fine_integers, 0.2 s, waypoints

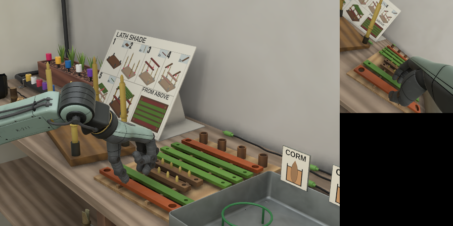R 459 -198 70, 13 2 -99, 99 10 13, 35, tips 20 29 148, 31 83 150, 8 83 150, -13 48 80. Base. Camera -102 -1100 585, 56 76 -33, 80 -60 -1
45894,-19769,7008,20455,22623,1570,3493,1967,2909,14833,3064,8276,14989,800,8348,14961,-1332,4822,7969,0,0,0

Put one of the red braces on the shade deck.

45530,-20230,6594,20567,22579,1295,3534,1977,2878,14839,3070,8293,14993,798,8364,14967,-1333,4810,7999,2,0,0
